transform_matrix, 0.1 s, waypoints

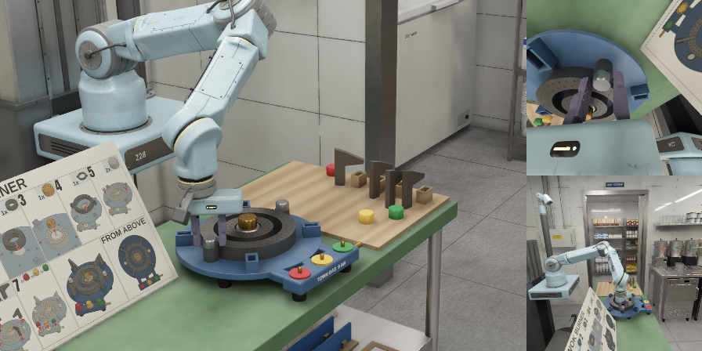R 562 -269 77, 0 0 -100, -79 -62 0, 33. Base. Camera 1540 -1277 746, -59 72 -37, 78 62 -4
matrix: 0.617 -0.787 0.003 0.562 -0.787 -0.617 0.000 -0.269 0.002 -0.002 -1.000 0.077; gripper: 0.033
base: 0.000 0.000 0.000

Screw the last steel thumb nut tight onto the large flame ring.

matrix: 0.960 -0.280 0.003 0.570 -0.280 -0.960 0.002 -0.274 0.002 -0.003 -1.000 0.078; gripper: 0.032
base: 0.000 -0.001 0.000
